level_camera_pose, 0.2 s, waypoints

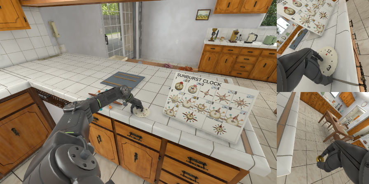R 645 463 223, 0 100 0, 91 0 40, 8, tips 13 26 104, 12 56 106, 5 38 53, -9 36 47, -18 35 42. L -11 558 610, -3 100 -1, -97 -3 -25, 36, tips 12 -6 105, 12 -73 105, 5 -37 62, -9 -34 55, -18 -33 50. Base. Head 48 33. Camera 570, 0 54 84, 100 0 0
R661616306500600500591500540008t500500500i500500500m500500500r500500500l500500500 L497639403497600499403497475036t500500500i500500500m500500500r500500500l500500500 B500500500 E500500

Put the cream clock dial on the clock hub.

R661616306500600500591500540000t502515495i502484495r500499500 L495640400497600499404497472036t501501500i500502501
